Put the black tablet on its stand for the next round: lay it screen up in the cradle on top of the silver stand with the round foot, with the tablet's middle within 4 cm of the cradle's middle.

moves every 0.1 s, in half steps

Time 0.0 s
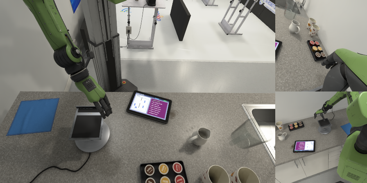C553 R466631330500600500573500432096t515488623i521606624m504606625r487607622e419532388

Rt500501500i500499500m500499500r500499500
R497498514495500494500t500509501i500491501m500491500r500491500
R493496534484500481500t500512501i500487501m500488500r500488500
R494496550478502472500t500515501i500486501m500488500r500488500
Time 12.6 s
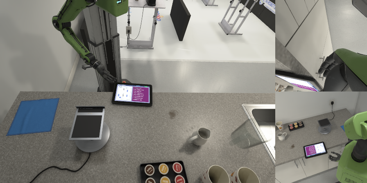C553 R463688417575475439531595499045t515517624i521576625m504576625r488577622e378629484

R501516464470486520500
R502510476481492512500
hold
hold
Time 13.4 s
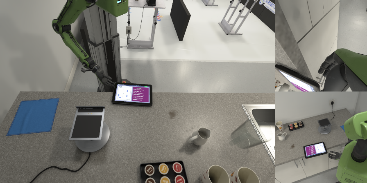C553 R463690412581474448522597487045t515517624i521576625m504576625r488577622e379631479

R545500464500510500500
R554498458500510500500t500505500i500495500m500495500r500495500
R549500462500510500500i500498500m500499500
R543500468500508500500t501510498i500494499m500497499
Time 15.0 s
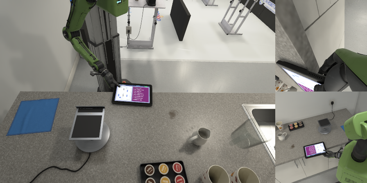C553 R478691400575474439521597484015t515532625i521562626m504562626r488561622e392642477

Rt500506498i500496499m500497499
R500498500t502518493i499490496m500494497r500496499
R500498500500500500500t503529487i499484493m500490496r501494498
Rt503531486i499483493r501493497
Rm501490496
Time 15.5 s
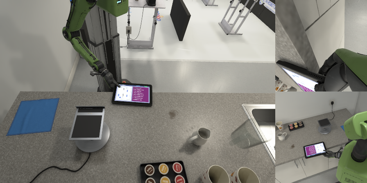C553 R478691400576474440520597484011t515534624i520560625m504560625r487559622e392642477

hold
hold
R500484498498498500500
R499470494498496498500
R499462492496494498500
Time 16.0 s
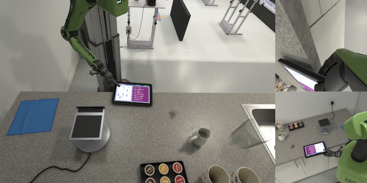C553 R478687399577475441520597484012t516534624i520561625m504561625r488559622e390641476

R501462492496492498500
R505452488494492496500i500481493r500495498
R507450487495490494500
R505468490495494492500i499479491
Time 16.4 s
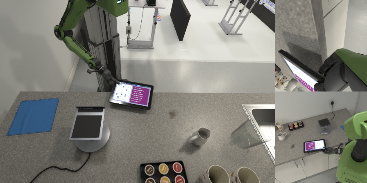C553 R478678397580473447521596483012t517535624i521563626m504561626r487557621e384636469

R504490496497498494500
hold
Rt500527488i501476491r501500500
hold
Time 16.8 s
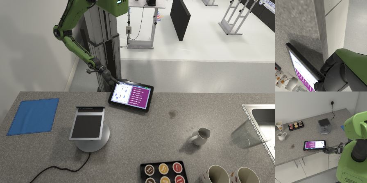C553 R478678397580472447522596484012t518536623i520564626m504561626r488555620e383635468

R504498500496500496500t499527488r500499500
R502496494492498495500
R499490486486492499500
R498484480482488500500t498527488r500497499
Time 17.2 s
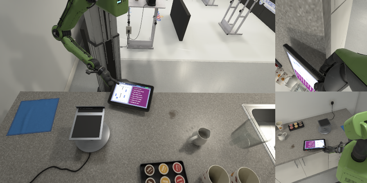C553 R477676395583471452522595480012t518536623i521564626m504561626r487555621e382635466

R498484478480488500500
R498484478480490500500
R500482478480490500500e491488465
R500482480482488502500e487488459
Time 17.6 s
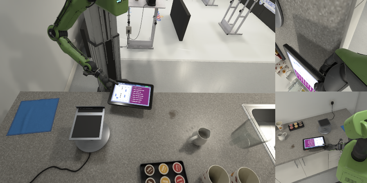C553 R476673391588468464521593470012t518536623i521564626m504561626r487554620e380631458

R500484480482488502500e489490459
R500482478482488500500e493486465
R500480478482488498500t497527488r501497499
R501484484484492499500
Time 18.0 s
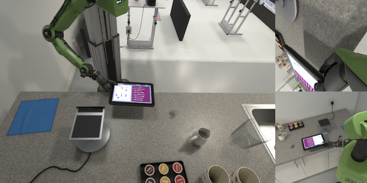C553 R476669386592468476521590462012t517535623i521564626m504561626r488555620e378627449

R502490494
hold
R502498502498500496500
Rt496526488
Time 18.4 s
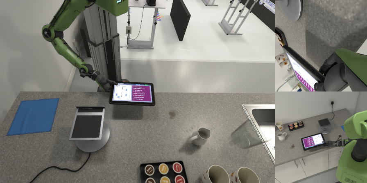C553 R476668386592468477521589461012t517535623i521564626m504561626r488555620e378626448

R502492494501500494500
R507482485502498494500
R510468473504496494500
R511460465504494494500
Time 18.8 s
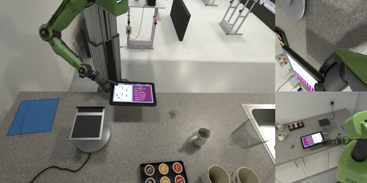C553 R477664382592468477523591465012t517535623i521564626m504561625r488555620e377623444

R512450457504490494500
R513440447503486492500
R511430437501484492500
R508426428499482494500
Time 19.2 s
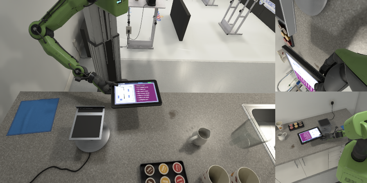C553 R479651370593467486528591470012t517535623i521564626m504561625r488555620e377612427

R498426424498484496500t495526488i499477491
R488428423496484498500
R473434421496486496500
R458444422496490496500
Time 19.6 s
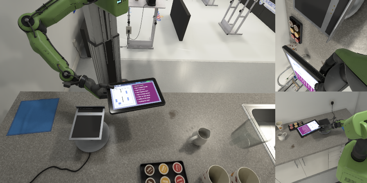C553 R475637353594467497531591473012t516535623i519564625m504561625r488555620e380596413

R444456425
R431466432
R421476439501504494500
R414486449501506494500
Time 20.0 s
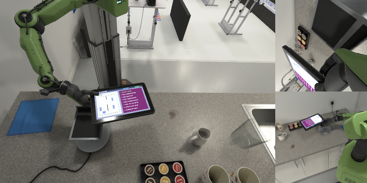C553 R459631338595468497531591473012t516535623i519564625m504561625r488555620e382590408

R409492456499508494500
R407494462499510494500
R402494468498510496500
R402494474496510496500
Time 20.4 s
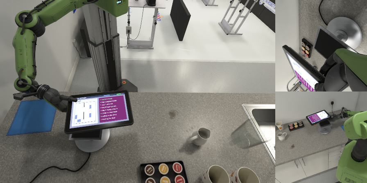C553 R438631329594468491529591471012t516535623i519564625m504561625r488555621e382591409

R405492480496512496500
R411488486499512494500t495526489r500496498
R424488492499510494500
R440488495498508496500
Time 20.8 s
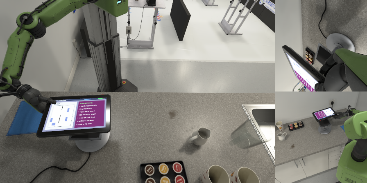C553 R420629326593467484527591469013t516535624i519563625m504561625r487554620e382593409

R460490497498506496500
R484492501
hold
hold
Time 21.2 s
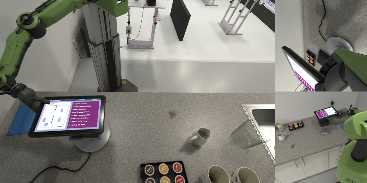C553 R416629325593467482526591468013t515535624i519563625m504561625r487555620e382593409

hold
hold
hold
R502506502e500508500
R502520502e500524500
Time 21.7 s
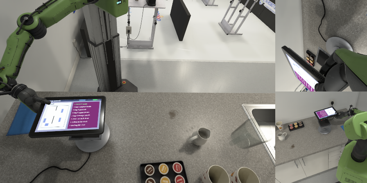C553 R416630325593467482526591468013t515535624i519563625m504561625r487555620e382594409

R500536502e500538500
R500548502e500548502
R500554502e500550502
R502548502e500548502
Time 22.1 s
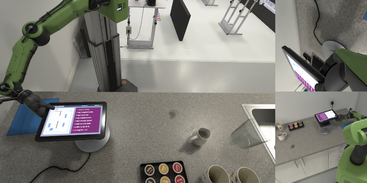C553 R416642325593468481526591468013t515535624i519563625m504561625r487555620e382603409

R502542502e500546500
R502532500e500542498
R502518500e502528496
Rt494526489r501496498
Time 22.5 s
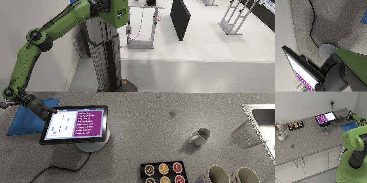C553 R416648325593467482526591469013t515535624i519563625m504561625r487555620e382612409

hold
hold
R502496504498500496500
hold
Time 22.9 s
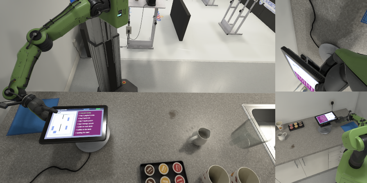C553 R416648325593467482526591468013t515534624i519563625m504561625r487555620e382612409

R506504502500500496500
R517514507502502494500
R525524510503502492500
R523526510502504494500
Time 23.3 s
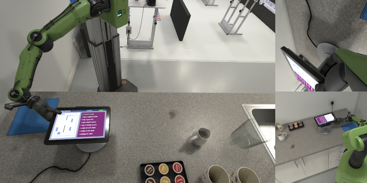C553 R420652326592466480527592471013t514534624i519563625m504561625r487555620e382614410

R517524509
R511522509498504496500
R507520507498504496500
R503514506498504496500
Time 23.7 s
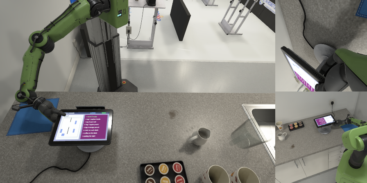C553 R422658327591466477526592471013t514534624i519563625m504561625r487555620e381617412

R502508504
R502502504
hold
hold
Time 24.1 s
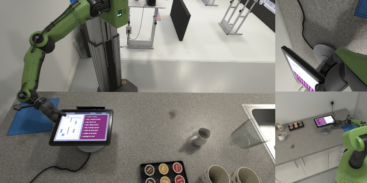C553 R422658327591466476527592470012t514534624i519562625m504560625r488554620e381618412

R502498500498500496500
hold
hold
hold
R500498502500500502500t498522491i501481493m500492497r501497499
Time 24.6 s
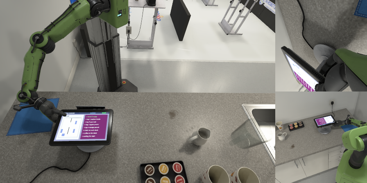C553 R422658327591465476527592470012t514534624i519562625m504560625r488554620e381618412

R500500502t498510497i501492498m500497499r500499500
Rt500499500i500501500m500501500r500501500
R500502502t499499500i499502500m500503500r500502500
Rt499498500i499503500m500504500r500503500
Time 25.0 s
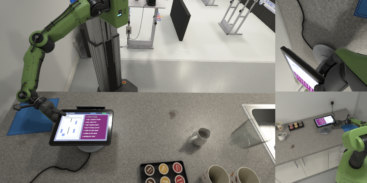C553 R422658327591467476526592471017t515531624i520564625m504561625r488555620e381617412

Rt499497500i499504500m500505500r500504500
Rt499490500i500510500m500510500r500510500
Rt500480499i501517500m500517500r500521501
Rt500478499i501517500m500518500r500520502
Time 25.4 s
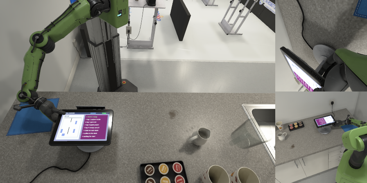C553 R422659328591466476526592470039t514521624i519575626m504573625r488568620e381618412

Rt501487500i501511500r500514501
Ri501504500r500510500
hold
Rt500501500
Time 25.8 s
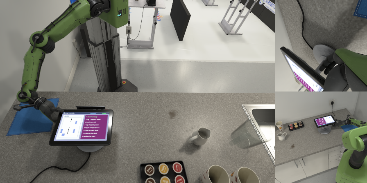C553 R422659328591466476526592470063t515507624i521585626m504585625r488585621e381618412

hold
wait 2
R498500502
R488500503
R476500504
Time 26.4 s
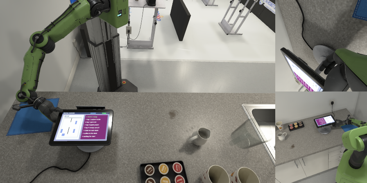C553 R420659328591466476526592470062t515508624i521585626m504585625r488586621e381618412

R463498507
R453498510
R441500513500502500500
R429500514500506500500
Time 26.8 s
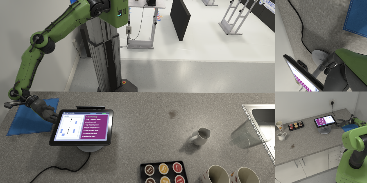C553 R409659330591466474526592470062t515508624i521585626m504585625r488586621e381618413

R420500517500508500500
R420498517500510500500
R447500514500508500500
R479500506
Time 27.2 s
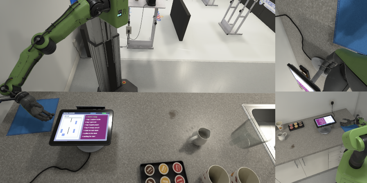C553 R395659333589467469523592469062t515508624i521585626m504585625r488586621e381621414

hold
hold
hold
hold
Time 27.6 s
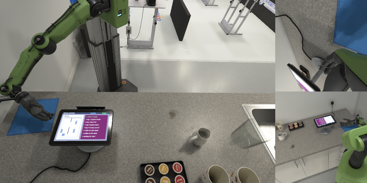C553 R395659333589467469523592469062t515508624i521585626m504585625r488586621e381621414

hold
hold
hold
hold
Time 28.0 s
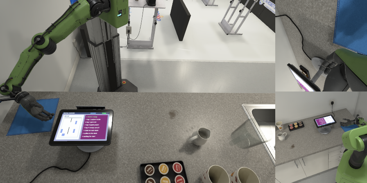C553 R395659333589467469523592469062t515508624i521585626m504585625r488586621e381621414

done
